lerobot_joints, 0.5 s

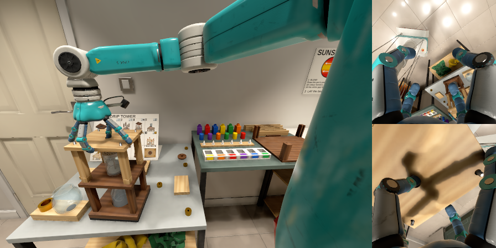R joints 78 35 -74 71 -95 84 103, 549 -160 306, 1 0 -100, -60 80 -1, 61, tips 0 -37 123, 89 0 114, 0 37 123, -89 0 114. L joints 75 88 -41 129 -63 104 115, 307 320 527, 1 0 -100, 63 77 0, 77, tips 0 45 123, 45 0 123, 0 -46 123, -46 0 123. Torso joints 591. Base. Head -50 20. Camera 136 -71 486, 61 -72 -34, -77 -64 0
{"right_j1.pos": 77.9, "right_j2.pos": 35.3, "right_j3.pos": -73.8, "right_j4.pos": 70.9, "right_j5.pos": -94.8, "right_j6.pos": 84.0, "right_j7.pos": 103.4, "right_grip.pos": 48, "right_thumb_x.pos": 0.0, "right_thumb_y.pos": -37.2, "right_thumb_z.pos": 123.0, "right_index_x.pos": 89.3, "right_index_y.pos": 0.0, "right_index_z.pos": 113.9, "right_middle_x.pos": 0.0, "right_middle_y.pos": 37.3, "right_middle_z.pos": 122.9, "right_ring_x.pos": -89.2, "right_ring_y.pos": 0.0, "right_ring_z.pos": 114.2, "left_j1.pos": 74.9, "left_j2.pos": 88.3, "left_j3.pos": -41.4, "left_j4.pos": 129.1, "left_j5.pos": -62.6, "left_j6.pos": 103.7, "left_j7.pos": 114.7, "left_grip.pos": 61, "left_thumb_x.pos": 0.0, "left_thumb_y.pos": 45.4, "left_thumb_z.pos": 122.7, "left_index_x.pos": 45.0, "left_index_y.pos": 0.0, "left_index_z.pos": 122.7, "left_middle_x.pos": 0.0, "left_middle_y.pos": -45.5, "left_middle_z.pos": 122.8, "left_ring_x.pos": -46.1, "left_ring_y.pos": 0.0, "left_ring_z.pos": 123.3, "t1.pos": 590.9, "forward.pos": 0.0, "left.pos": 0.0, "turn_left.pos": 0.0, "pan.pos": -49.9, "tilt.pos": 19.9}

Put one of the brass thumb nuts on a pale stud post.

{"right_j1.pos": 80.0, "right_j2.pos": 36.4, "right_j3.pos": -72.8, "right_j4.pos": 71.8, "right_j5.pos": -93.3, "right_j6.pos": 86.3, "right_j7.pos": 103.6, "right_grip.pos": 50, "right_thumb_x.pos": 0.0, "right_thumb_y.pos": -37.4, "right_thumb_z.pos": 123.0, "right_index_x.pos": 94.0, "right_index_y.pos": 0.0, "right_index_z.pos": 109.9, "right_middle_x.pos": 0.0, "right_middle_y.pos": 37.6, "right_middle_z.pos": 122.9, "right_ring_x.pos": -92.8, "right_ring_y.pos": 0.0, "right_ring_z.pos": 111.8, "left_j1.pos": 74.9, "left_j2.pos": 88.3, "left_j3.pos": -41.4, "left_j4.pos": 129.0, "left_j5.pos": -62.6, "left_j6.pos": 103.7, "left_j7.pos": 114.7, "left_grip.pos": 62, "left_thumb_x.pos": 0.0, "left_thumb_y.pos": 45.3, "left_thumb_z.pos": 122.7, "left_index_x.pos": 45.3, "left_index_y.pos": 0.0, "left_index_z.pos": 122.5, "left_middle_x.pos": 0.0, "left_middle_y.pos": -46.1, "left_middle_z.pos": 122.7, "left_ring_x.pos": -46.0, "left_ring_y.pos": 0.0, "left_ring_z.pos": 123.4, "t1.pos": 590.9, "forward.pos": -0.1, "left.pos": 0.0, "turn_left.pos": 0.0, "pan.pos": -49.9, "tilt.pos": 20.0}
